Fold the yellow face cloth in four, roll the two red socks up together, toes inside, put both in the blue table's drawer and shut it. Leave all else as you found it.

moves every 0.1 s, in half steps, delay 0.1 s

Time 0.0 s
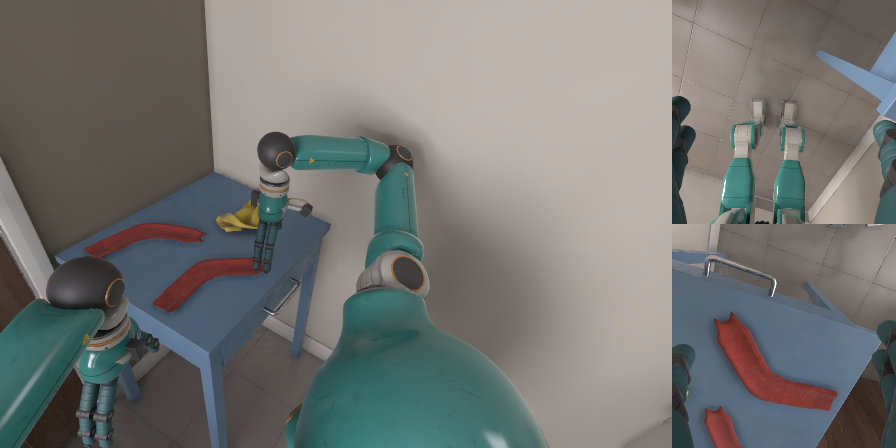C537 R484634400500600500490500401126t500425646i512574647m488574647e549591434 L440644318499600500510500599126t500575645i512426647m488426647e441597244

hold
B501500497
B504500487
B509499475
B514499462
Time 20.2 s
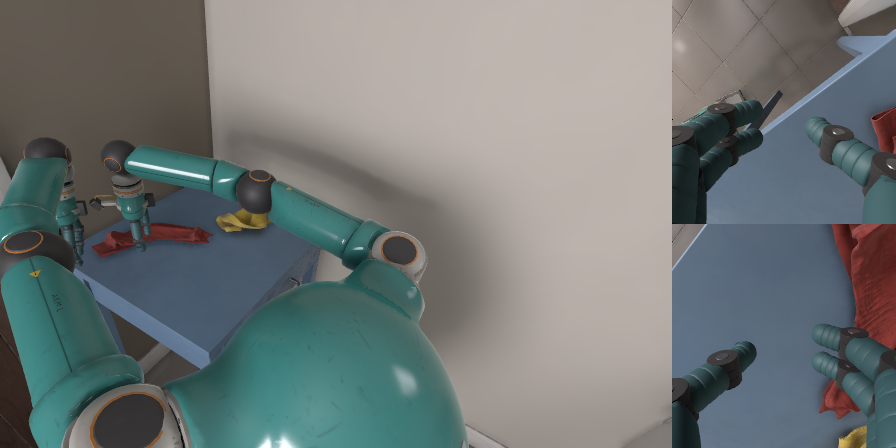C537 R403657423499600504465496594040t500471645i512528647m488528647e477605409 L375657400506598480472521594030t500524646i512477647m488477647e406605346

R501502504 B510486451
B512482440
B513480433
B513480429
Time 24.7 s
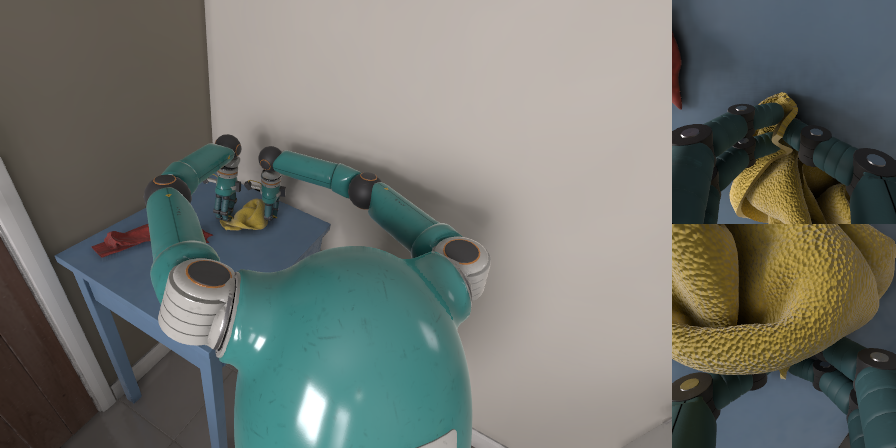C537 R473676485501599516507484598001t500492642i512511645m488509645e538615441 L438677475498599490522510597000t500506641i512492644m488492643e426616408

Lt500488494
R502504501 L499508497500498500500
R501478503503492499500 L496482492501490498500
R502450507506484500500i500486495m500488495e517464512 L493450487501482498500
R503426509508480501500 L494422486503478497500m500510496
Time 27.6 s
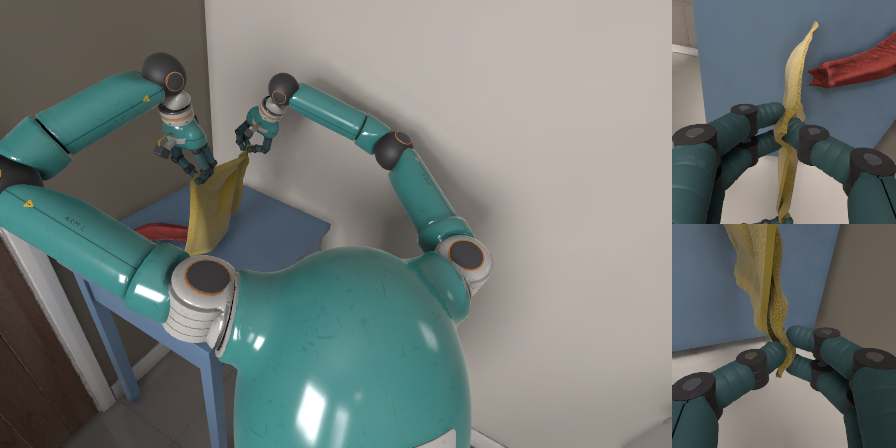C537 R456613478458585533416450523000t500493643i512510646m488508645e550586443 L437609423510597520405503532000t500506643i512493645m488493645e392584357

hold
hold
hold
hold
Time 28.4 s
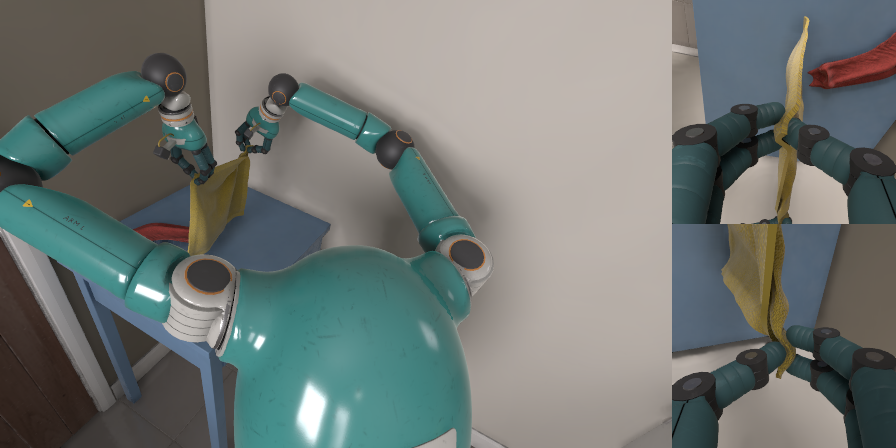C537 R456613478459585533416450523000t500493643i512510646m488508645e550585443 L437609423510598520405503532000t500506643i512493645m488493645e392584357

R539530489483500476500 L545532485490502497500
R551540485478502470500 L561544479489502496500
R558546483479502468500 L566548477489502496500
R560548481479500468500 L569552476489502496500
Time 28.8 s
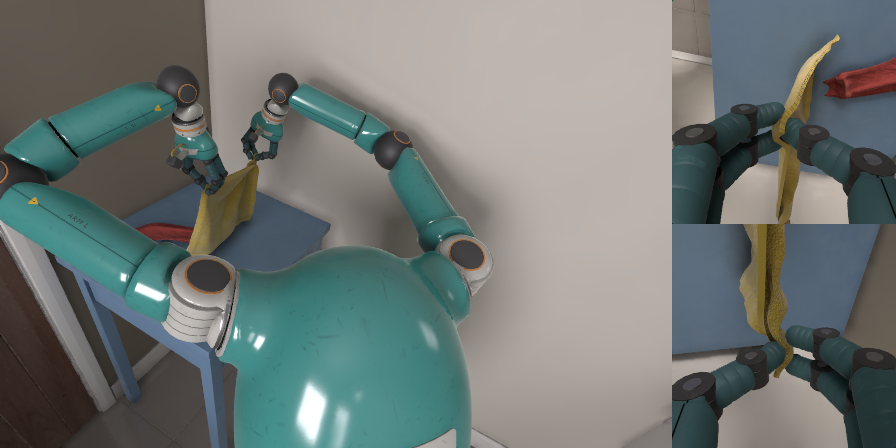C537 R463619476472593524410465528000t500493643i512509646m488507645e549586443 L445615420512598514406506533000t500506643i512493645m488493645e392585360

R560550481478500470500 L568554477489500496500
R560552481481502473500 L566556477490500497500e512508535
R560554481484500476500 L566558477490500497500e513510538
R563560480486500477500 L569564476492500498500e517516545
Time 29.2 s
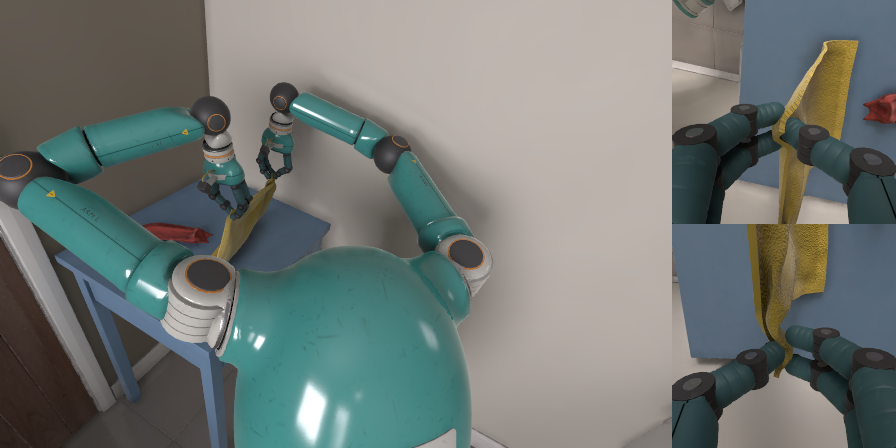C537 R477630472493599510406490532000t500493643i512509646m488507645e550590444 L460627415514599507406511532000t500506643i512493645m488493645e394587368

R565566479486500479500 L570570476492500498500e521522553
R566568477486500479500 L573574475493500496500
R565568479486500479500 L573576475493500496500
R563568480486500479500t500515492e528530511 L569574476492502498500
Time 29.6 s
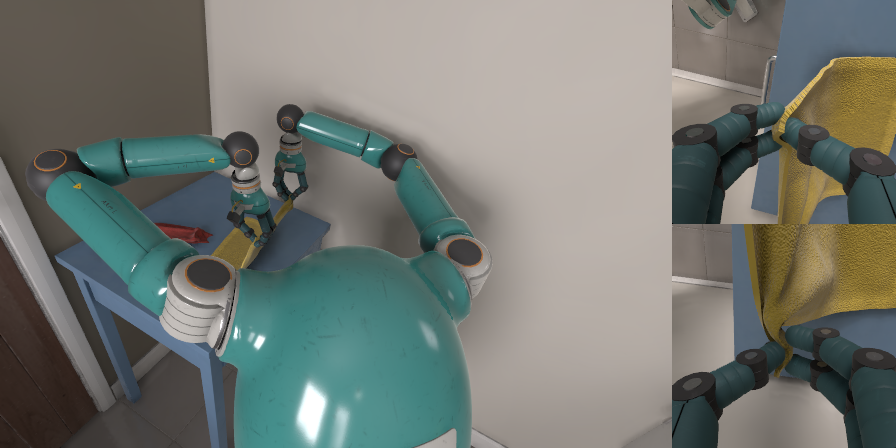C537 R493646466511599498406511532000t500493643i512509646m488507645e558598449 L478644409516599500406515532000t500505643i512493645m488493645e401594383

R558562483485500481500e523514507 L564568478492502498500
R549554484485500481500e510506503 L554558481492500498500
R540544487485500481500 L545548485492500498500
R528532490488500479500e484508497 L531534489493500496500
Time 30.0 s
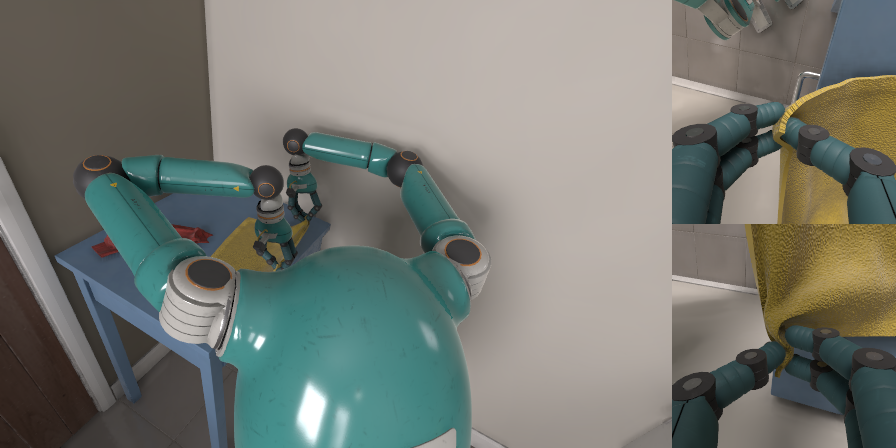C537 R504658463524596488408526530000t500493643i512509646m488507645e562600450 L489657406516599495407517531000t500505643i512493645m488493645e407600392

R514520494489500482500e473498493 L514520494493500496500
R489498503497500495500e475488492 L479494506
R466484508508500507500 L445472516499500496500
R448478513513500512500 L419464523500500494500
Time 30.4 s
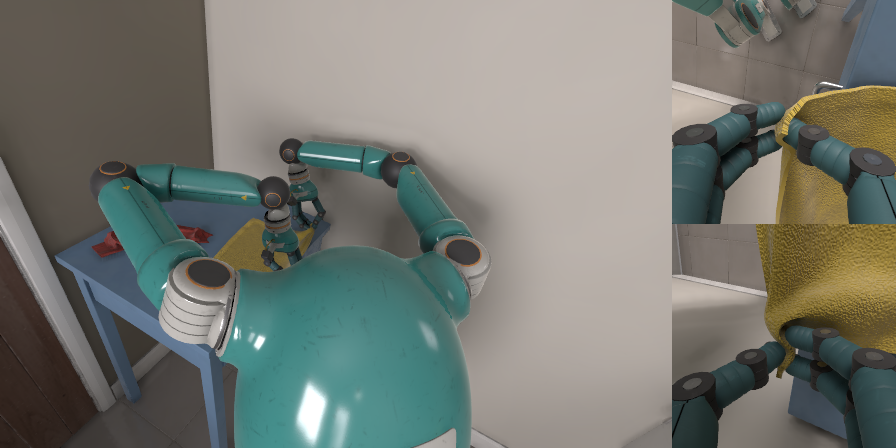C537 R506661462533593483411537528000t500493643i512509646m488507645e556600448 L490660405519598491407521531000t500505643i512493645m488493645e405602390

R436484516513498512500 L407470527500500494500
R431496520513498512500 L409488530502500494500
R430508522512500514500 L418510528501500496500
R436516522512500514500 L430520524501500496500e473502447
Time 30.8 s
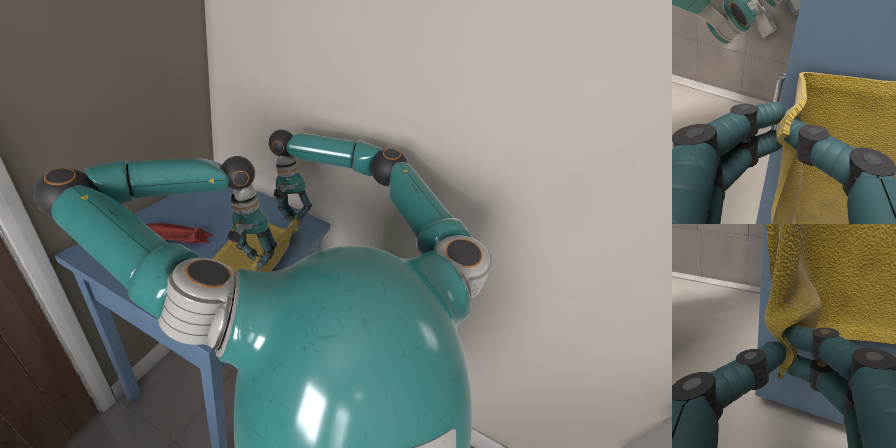C537 R494659465526596491409527530000t500493643i512509646m488507645e549599446 L473655410524597491408525531000t500505643i512493645m488493645e396601377

R448516517513500512500 L443520520501500496500e480498458
R472510510 L467512511
R492502504503500503500
R499500502
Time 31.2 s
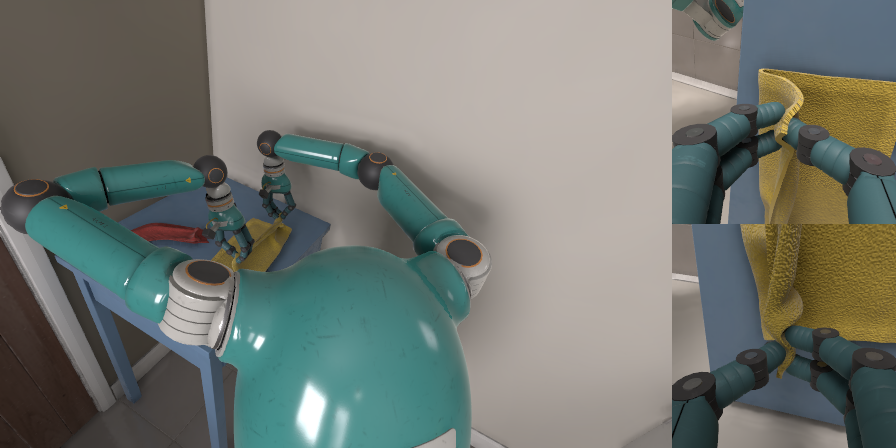C537 R483662469518598498407517532000t500493643i512509646m488507645e542601443 L461659414526596492409528531000t500505643i512493645m488493645e392601368

L502500501
hold
hold
hold
R482516505501500503500 L475520507
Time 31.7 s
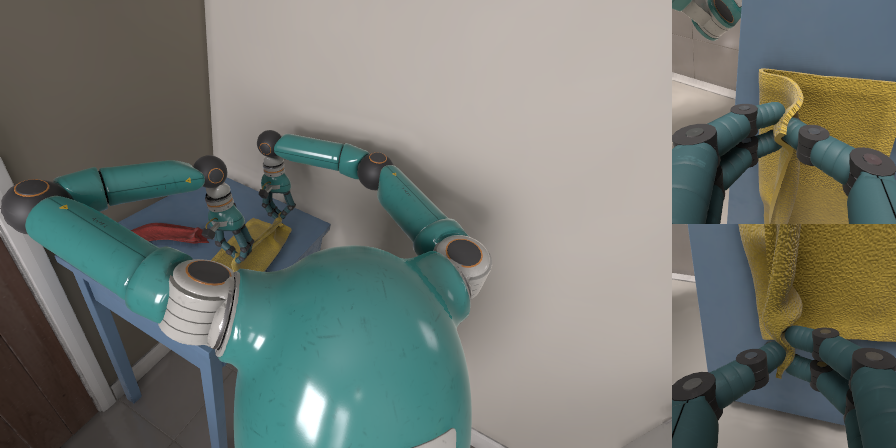C537 R483662469517599499407517532000t500493643i512509646m488507645e542601443 L461659414526596492409527531000t500505643i512493645m488493645e392601368

R462534509505502506500 L449542515
R446546510505502506500 L431556520501502498500
R443546514505502506500 L429556519
R452538512505502506500 L440546517
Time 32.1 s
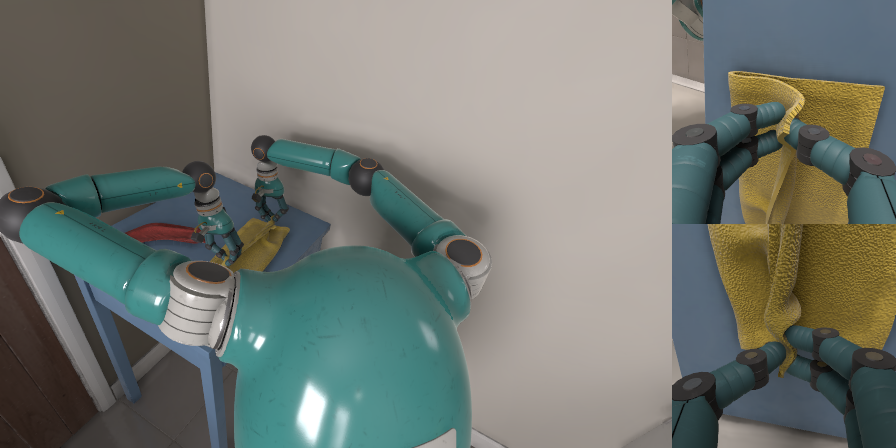C537 R474669471514599500407513534000t500493643i512509646m488507645e531608437 L450668417527596491409528532000t500505643i512493645m488493645e389605363

R465526510506502506500i500486494 L456534513502502501500
R481514507t500508496i500492496m500494497 L474518509t500493496i500506497m500506497
R491506503t500495500i500503499m500505500 L489506503t500506501i500495500m500495500
R495500503t500486503i500511501m500513502 Lt500515502i500488501m500487501
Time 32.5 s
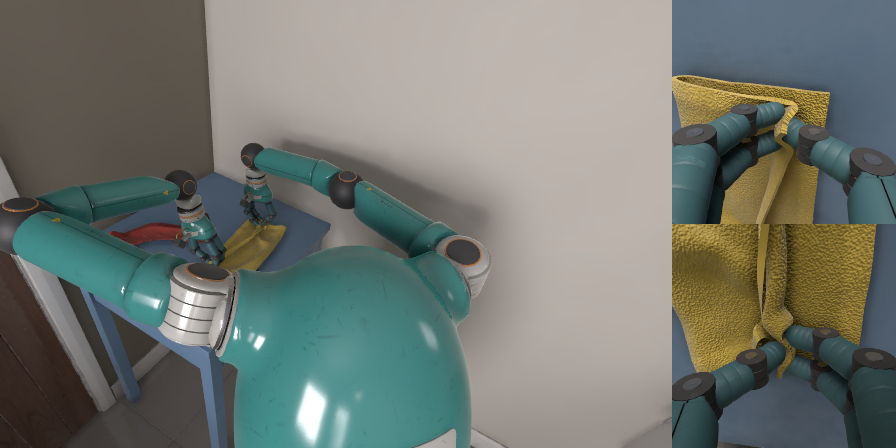C537 R468674473511599503407509535000t500493643i512509646m488507645e525611432 L442674420527596492410528533000t500506643i512492645m488493645e389606362

Rt500485503i500512501m500513502 L497498501t500517503i500487502m500486502
R497498501t500486502i500511501m500510501
R497498501t500495501i500505501 L499498502t500505501m500496501
R496498501i500501500m500501500 L497498501i500499500m500499500
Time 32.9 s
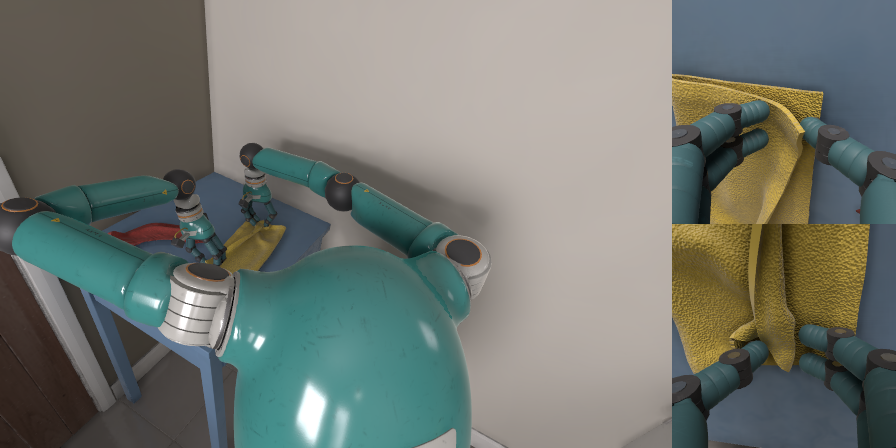C537 R467674473510599503407509535025t500478645i512520646m488520647e523612430 L441674420526596492410528533024t500521645i512480646m488480647e389606361

R496496501t500502500 L497496501
R494490505502498507500 L496490501502500507500
R495484503506498514500 L496482501506500514500
R499472502507500519500 L497470501507500517500
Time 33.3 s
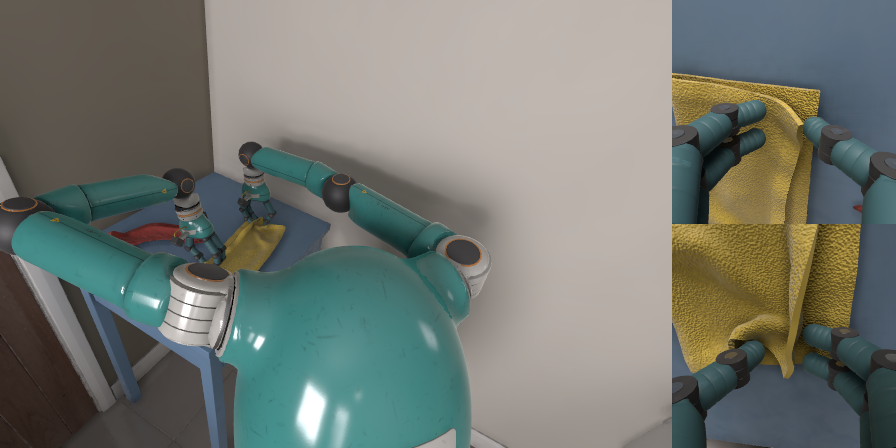C537 R466673474509600504406507534026t500478646i512521646m488521647e523611430 L440673420525597492409526533027t500523646i512479647m488479647e389606361

R502462501505500518500t500498500i500502500m500502500e564460543 L500460500507500519500t500501500i500498500m500498500
R509444497505498518500e563452541 L509446497507500519500
R519436491505494516500t500496500i500503500m500504500 L518438495505504516500t500503500i500496500m500496500
R525454493501474511500 L525456506501524509500t500503500
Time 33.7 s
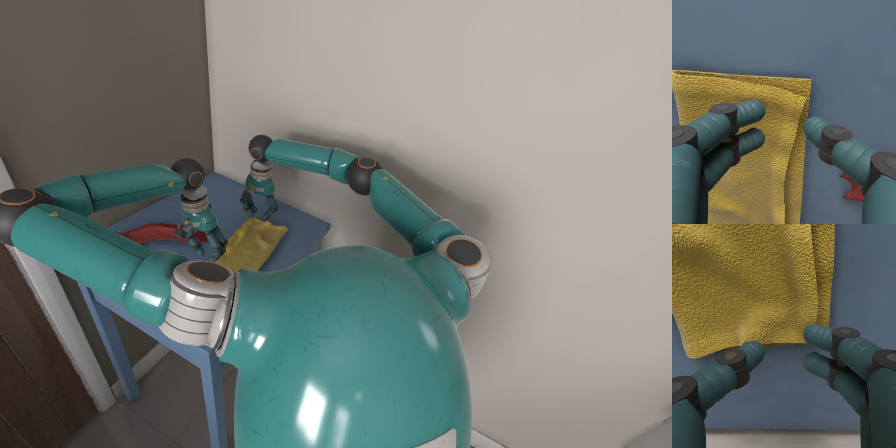C537 R466664474495600509406493534029t500477646i512522646m488522647e538603441 L441665420511599498407511534028t500523646i512478647m488478647e389601362

R527484496496452505500i500502500 L527482521496546501500
R524500497493442502500 L526498544494558498500e528510565
R526500498495440503500 L528500563494560498500e537510577
R529498495495440503500 L533498582494560498500
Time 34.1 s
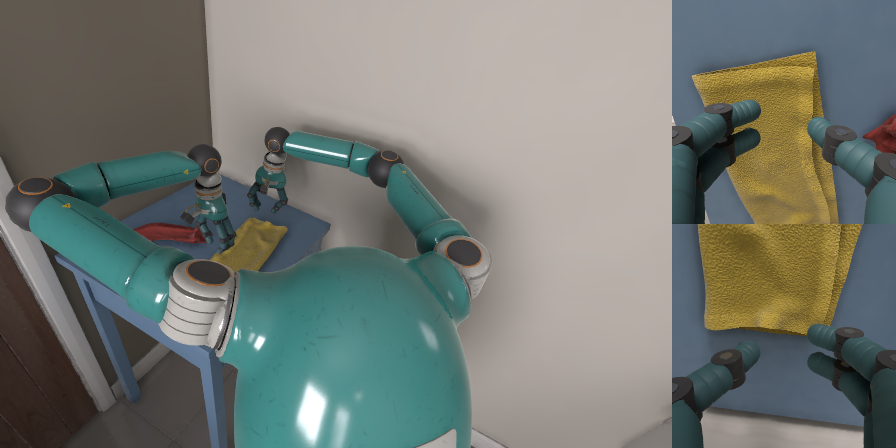C537 R472658472487599504401487499034t500474646i512525647m488525647e551601447 L447659426507600493424509564034t500526646i512475647m488475647e395602376

R528498496495442503500 L534498592494558498500
R526498498495442503500 L533500601496558499500
R525500495496440501500 L533500607497560497500
R524500497496440501500e510502503 L533500607497560497500
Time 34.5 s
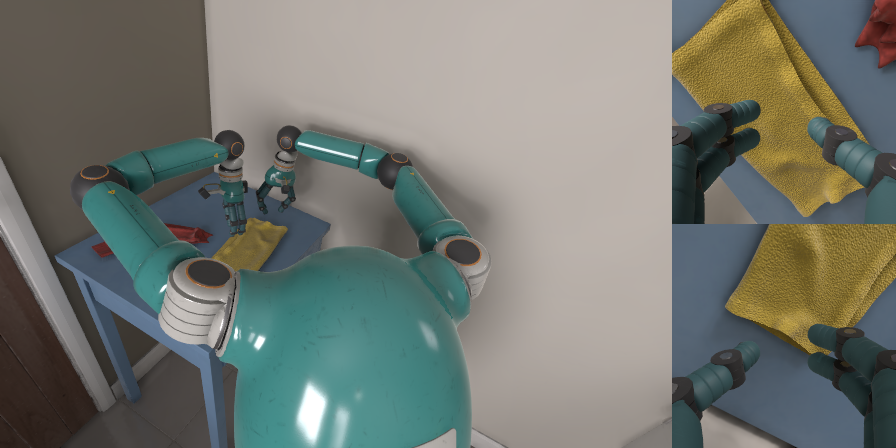C537 R477658471485599496409485462034t500474646i512525647m488525647e556602449 L453658444504599487453514587034t500526646i512475647m488475647e406604392

R523500499495440503500 L530502604496560499500
R521500498495442503500 L526502596498558499500
R518500497495442503500 L523500587498556499500
R513498498496442501500 L519500571498558499500
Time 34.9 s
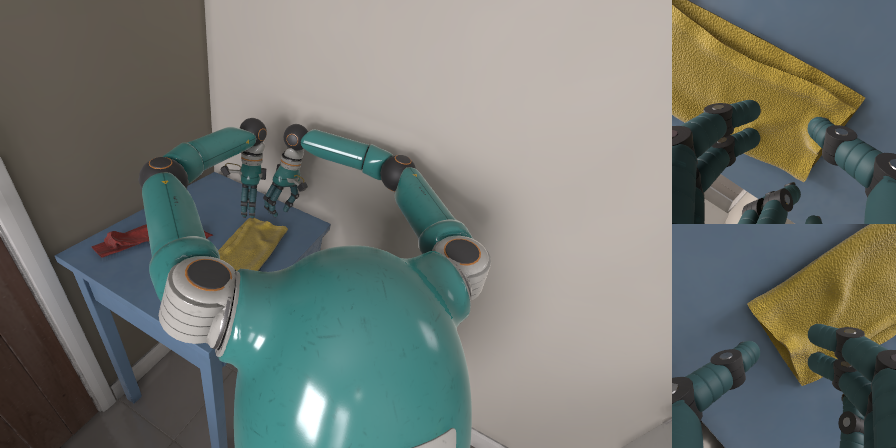C537 R483658470488598487434482427034t500474646i512525647m488525647e558604449 L459658466499598481496519598034t500526646i512475647m488475647e429606409

R511500499496444501500 L516500555498556499500
R505500497497462501500 L506500533500538500500
R503500499
hold
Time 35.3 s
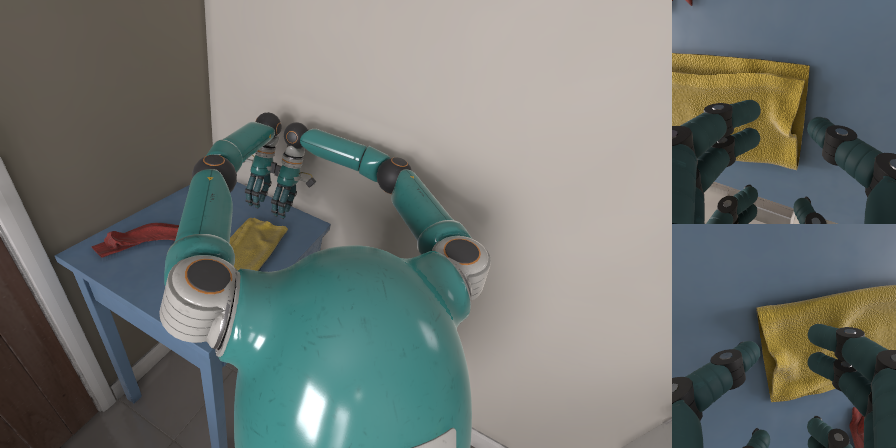C537 R485658470493598480467479408034t500474646i512525647m488525647e556605449 L463658478493598480533521592034t500526646i512475647m488475647e451605417

hold
R493546502500496500500e490518497 L494546498500496500500
R489586503500494500500e480540496 L489588496500492500500
R489584501500494500500e482542496 L488586498
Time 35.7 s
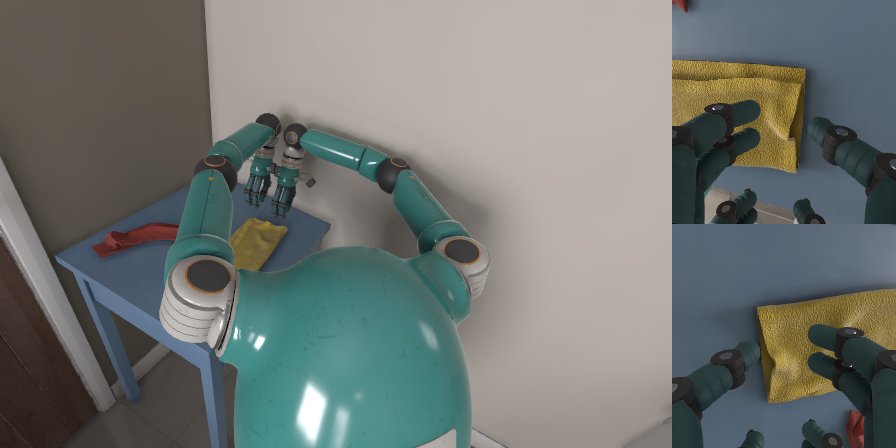C537 R485661470493598481468479407034t500474646i512525647m488525647e555607449 L462661478493598481532520592034t500526646i512475647m488475647e450606417

R493554502500496500500 L492552499500496500500
R500530500 L498530499
R501520498 L501520498
R500512500 L500514500
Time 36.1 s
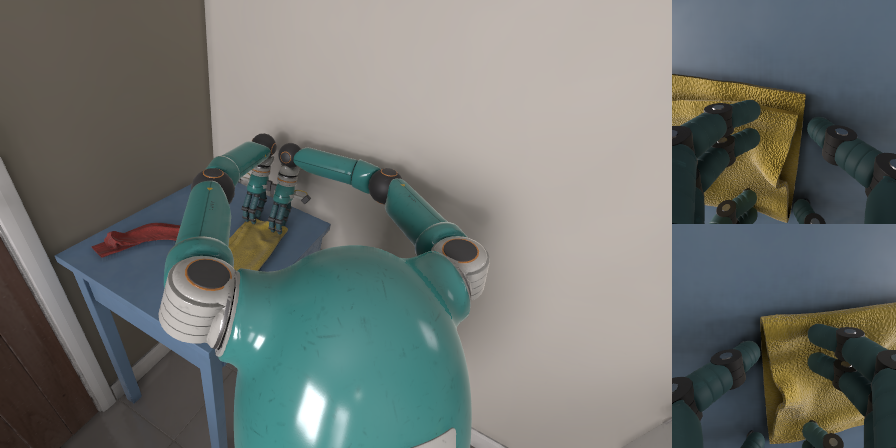C537 R483675470494598480471479407034t500474646i512525647m488525647e552614448 L460675477494598480529521593034t500526646i512475647m488475647e449614416

R501514498t500502500i500497500m500497500 L500510500t500499500m500501500
R499514497500500500500t500504499i500496499m500496499 L499510497501500498500t500496499i500504499m500504499
R497514495t500510498i500492498m500492498 Lt500491498i500508498m500509498
R497514491501498498500t500516495i500488496m500487496 L497510495500500500500t500485495i500513496m500513496
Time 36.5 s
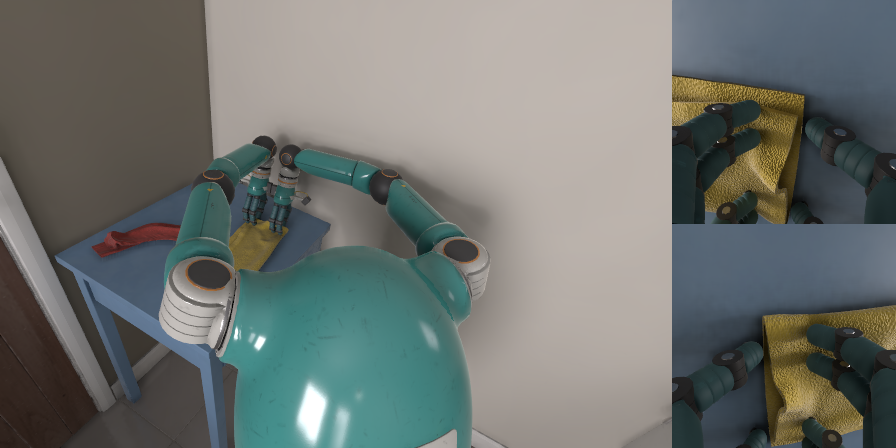C537 R483675471494598482471481406030t500477644i512523646m488523646e553614448 L461676478494598482529519594031t500524645i512476646m488476647e448614416

Rt500518493i500485495m500485495 L497508495502500501500t500481493i500515495m500516495
R499506496503500499500t500514495i500487496m500487496 L497504495503500499500t500485494i500513496m500513496
R501506498t500509497i500490498m500490498 L499502497t500490497i500510498m500511497
R501506498503500499500t500507498i500491498m500491498 L499502497503500499500t500492498i500508498m500509498
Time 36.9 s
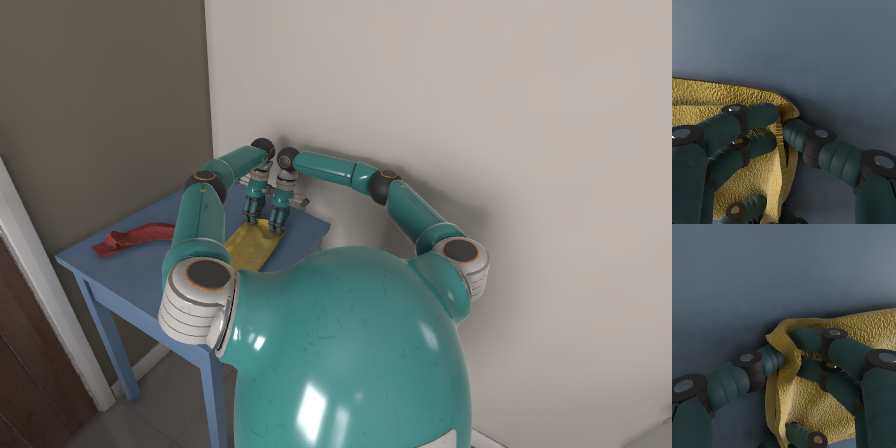C537 R483676469495598483471482406002t500493639i512512642m488512643e553614448 L460677477494598483529518594001t500507639i512489642m488489643e444615415

R501506498503500499500t500508497i500491498m500491498 L499504497i500509498
R501508498503500499500t500509496i500491497m500490497 L497504497503500499500t500490496i500510497m500510497
R501508498503500499500t500510496i500491497 L497506495503500499500
R501508498503500497500i500491497 L497506495503500499500t500489495i500510496m500511496
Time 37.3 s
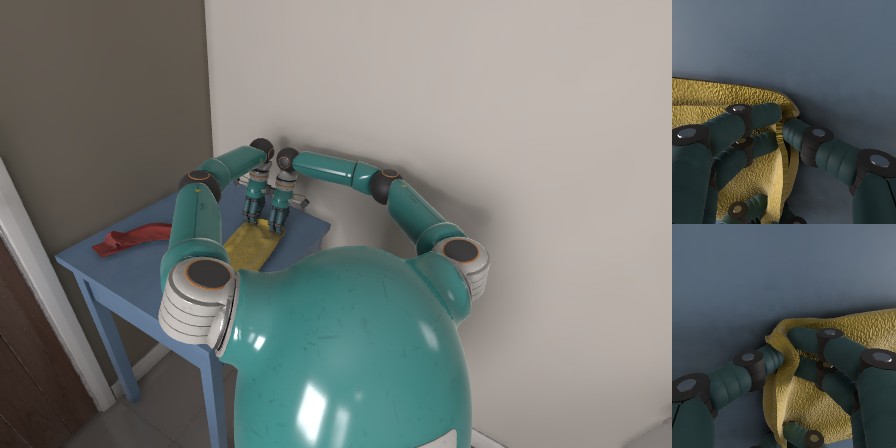C537 R482676469495599485471484406001t500492641i512510643m488510643e553614448 L460677476495599485529515594000t500507641i512490644m488490644e440615414

R499510496503500497500m500490497 L499506497503500499500i500510496
R499510496503500499500t500511496i500490497 L499506497
R501510498
Lt500488495i500511496
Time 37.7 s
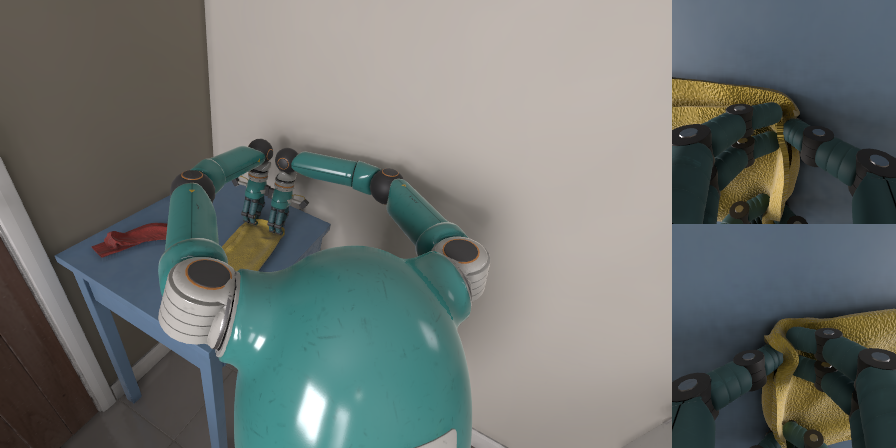C537 R482676469495599487471486405000t500492641i512509644m488510644e553614448 L460677476496599487530514595000t500507641i512491644m488491644e438615413

Rt500512494i500490496m500489496
Ri500489496
Lm500511496
R501508498 L499504497500500500500t500487494
R498496493505502497500 L495492494505502497500
R497480489512504495500t500513494 L495476490510502495500i500512495m500512495
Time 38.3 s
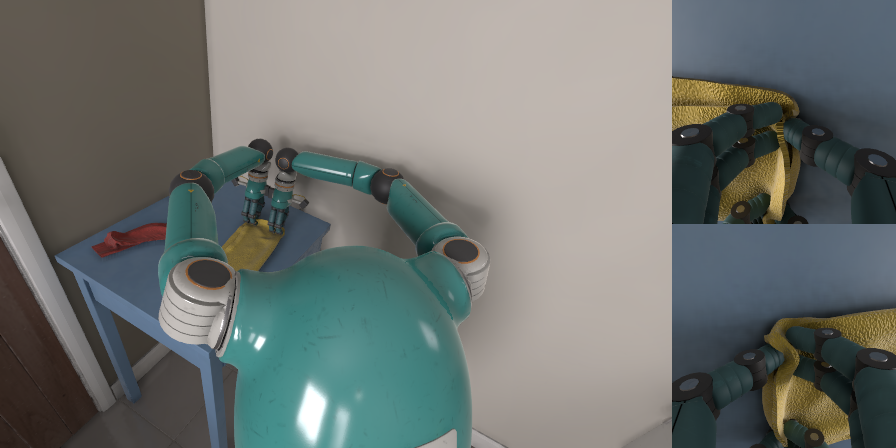C537 R482676468496599487471487405000t500492642i512509644m488510644e553613448 L460677475496599488530513595000t500507642i512491645m488491645e438614413

R495462484514506494500 L493458483514504496500
R491446476514506494500m500488496e499452497 L491446476514504494500
R483434453516504495500i500489496 L483434455517504493500t500488494i500510496m500513495
R474428431519502493500m500488495 L474428431519502493500
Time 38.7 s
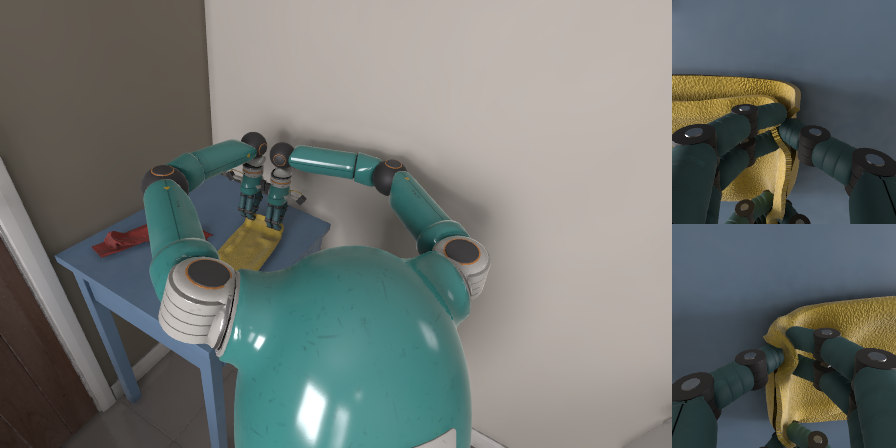C537 R481667464499600498467498406000t500493642i512509644m488509645e553607448 L458667471499600498533502594000t500506642i512494644m488491645e426610408

R465436411519500493500t500514493i500488495 L465438411519500493500
R462454400519500493500m500488494 L462454400517500493500t500487493
R462476394519500493500 L460476395518500491500i500510495
R461494391519500493500m500488495e430476461 L459496392518500491500m500513494
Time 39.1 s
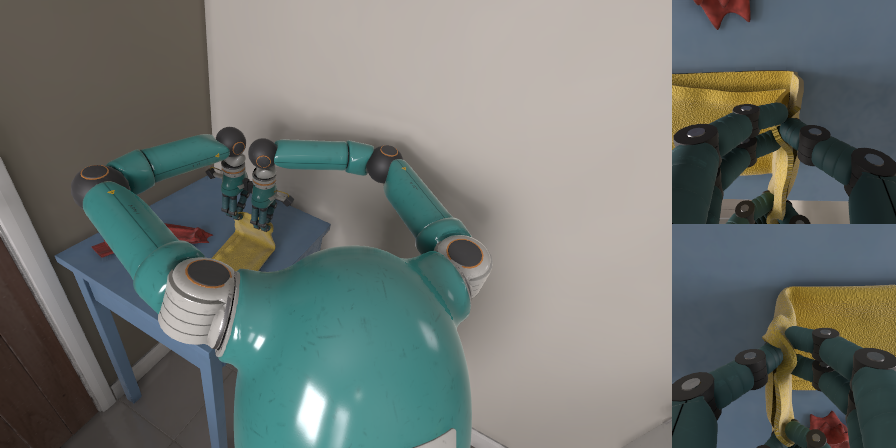C537 R474655444504599513467514407000t500492643i512508645m488509645e547596445 L451655452504599514533486593000t500506642i512494644m488492645e405604390

R462520394517500493500e424488455 L460522395515500492500
R464538403517500493500e423502451 L464540403514500494500
R473544426512500495500e436510457 L473544426512500495500
R483540448508500496500e459516470 L482540450508500496500
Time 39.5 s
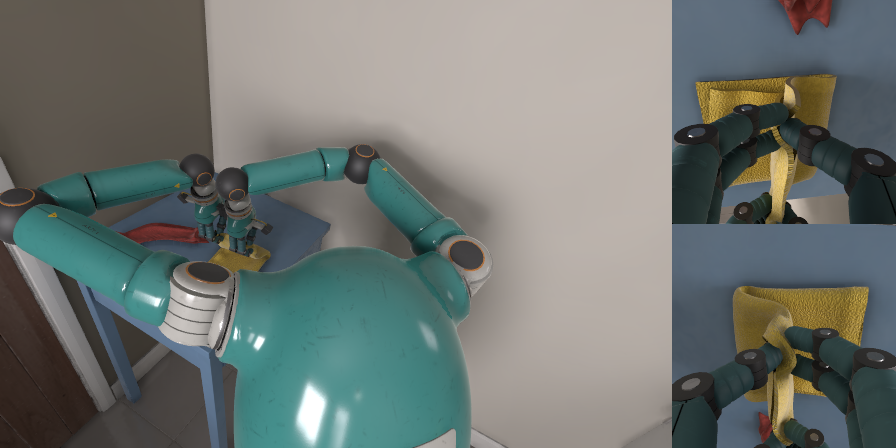C537 R466660423509596526468528409000t500492643i512508644m488509645e531594435 L443660431509596526532472591000t500506642i512495644m488492645e389602363

R488540465505500497500e469522478 L489540467506500495500
R490540472505500497500e473520479 L490540472505500497500
R491534474506500500500 L489534475505500497500
R493530477507500498500 L492530479505500497500
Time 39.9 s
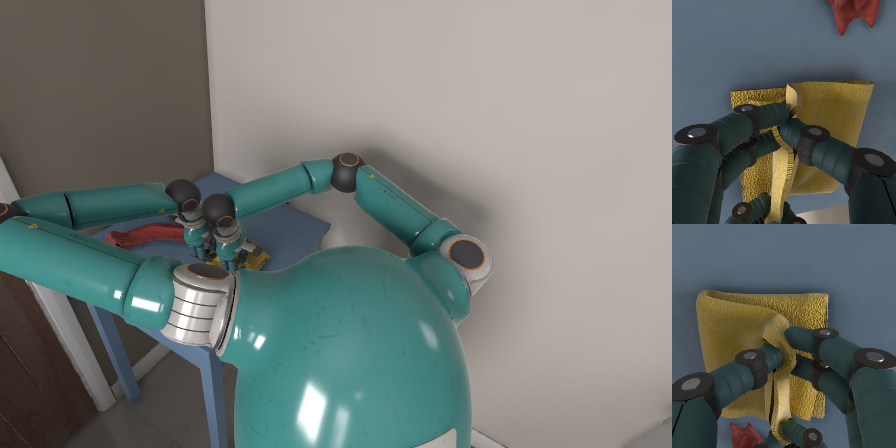C537 R463668415511595531468533411000t500492643i512508644m488509645e523597429 L441669423511595531532467589000t500506642i512495644m488492645e386601351

R495522482507500498500 L495524484507500498500
R495516488507500498500 L493516487507500498500i500509496
R497508491t500508496i500495498m500494497 L495508490t500493497i500504498m500507497
R497502491t500496500i500505500m500504500 L497502491t500506501i500493501m500496500
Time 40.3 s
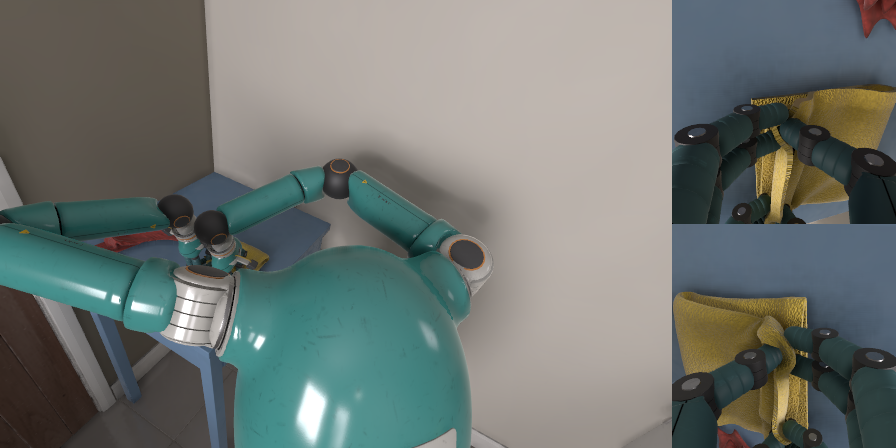C537 R462673412513593536469538413000t500492643i512508644m488509645e518600424 L439673420512593535531463587000t500506642i512495644m488492645e386601344

Rt500487503i500512502m500512502 Lt500515503i500485502m500488501
R497498495t500486503i500513502m500513502 L499498496t500517504i500484503m500486502
R497498495t500488503 L499498496i500489502
Rt500495501m500504501 L497498495t500505501m500495501
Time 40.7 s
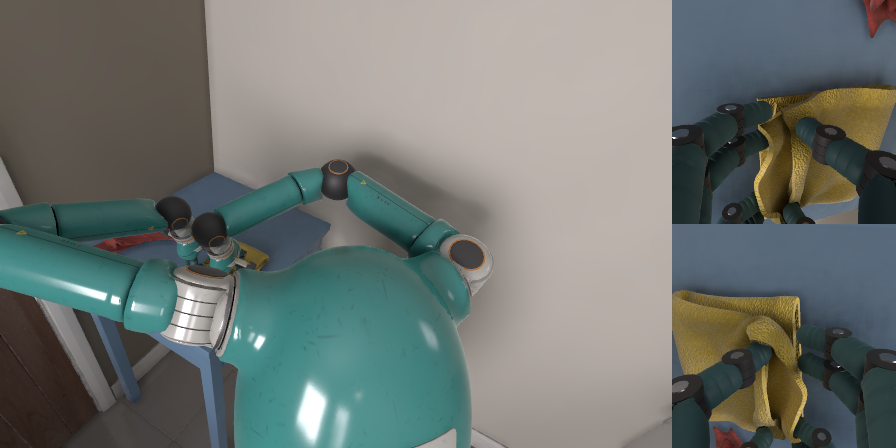C537 R461672410513593535469538413024t500479646i512520646m488520647e517600424 L439673419512593535531463587024t500521646i512480646m488480647e386600343

R499500496t500499500i500501500m500501500 L497500495m500499500
R498498493 L497498495
R496490492493500502500 L497492495493500502500
R496482492486500506500 L498482493486500504500
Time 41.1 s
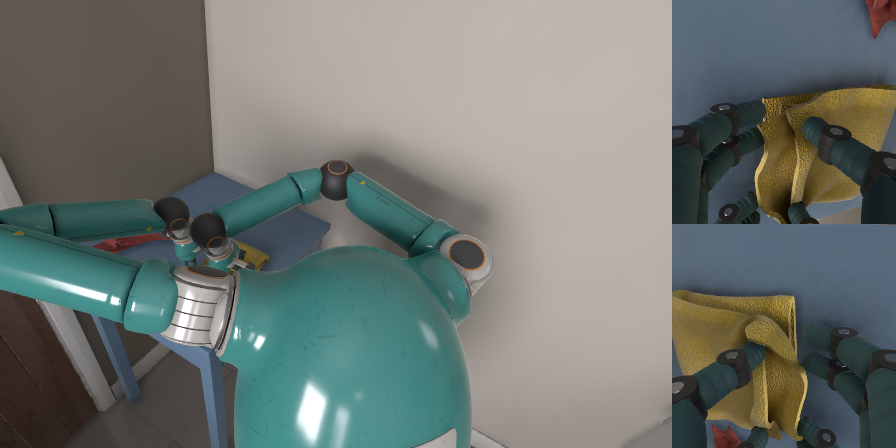C537 R461671409512593534468536412026t500478646i512521646m488521647e517600424 L438672417512594533531465588026t500522646i512479647m488479647e386599342

R499472496481500507500 L498472493483500507500
R502460501479500506500t500498500i500502500m500502500 L500460500479500508500t500502500i500498500m500498500
R509440526465500512500 L508442528465500512500
R517426552453500517500 L517428552453500517500e533510647
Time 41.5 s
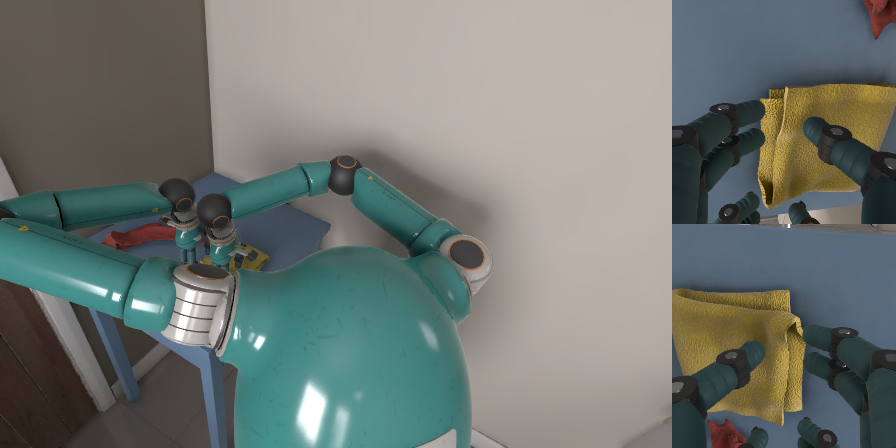C537 R461662409506599516467517407028t500477646i512522646m488522647e525598431 L438663418506599516533483593029t500524646i512478647m488478647e387600353

R517448547465500512500 L518446543464502514500
R507482519486500506500 L509476518
hold
R497500495
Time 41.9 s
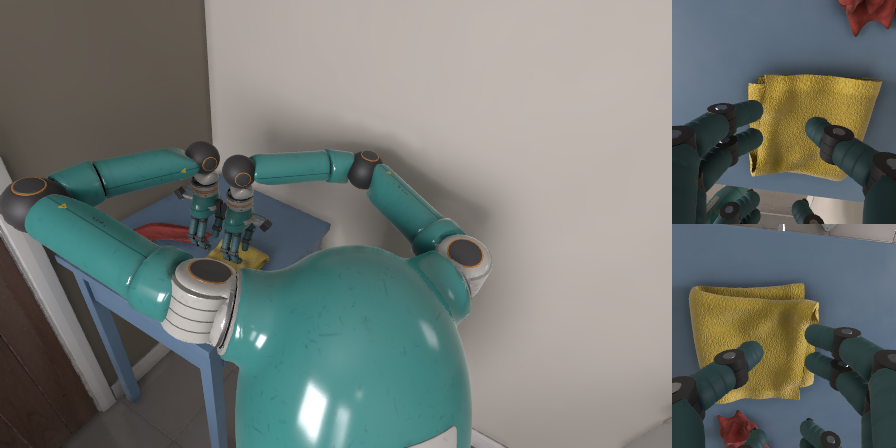C537 R463656415499600499467499406030t500476646i512523646m488523647e534599438 L441656423500600500534500594030t500524646i512477647m488477647e391600367

hold
hold
R501500503 L502502501
L502502501
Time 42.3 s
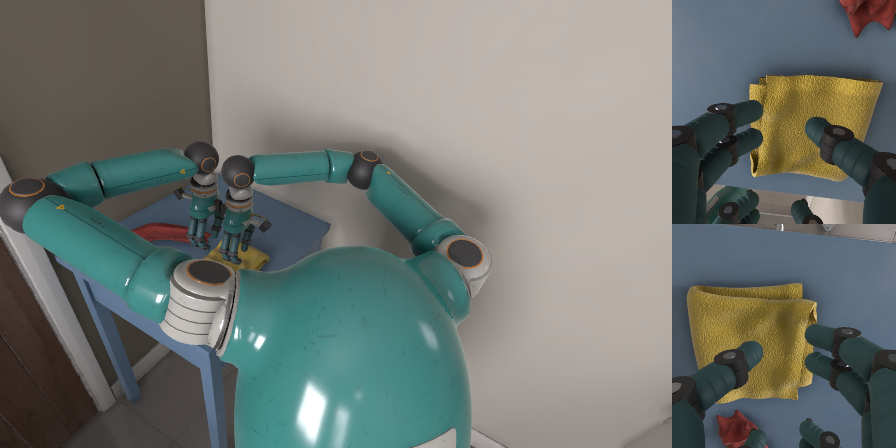C537 R463656415500600500466500406030t500476646i512523646m488523647e534599438 L441656423500600500534500594030t500524646i512477647m488477647e391600367

hold
R500502500
R500502500
hold
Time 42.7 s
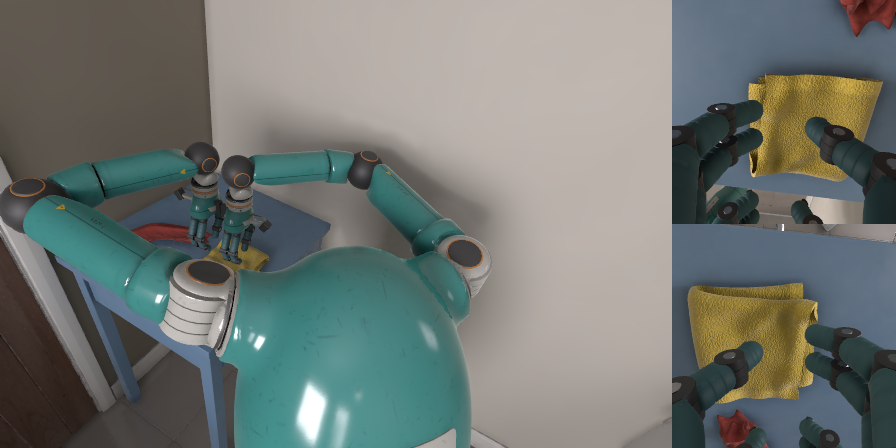C537 R463656415500600500466500406030t500476646i512523646m488523647e534599438 L441656423500600500534500594030t500524646i512477647m488477647e391600367

B497501496
B486504483
B472509465
B460513451
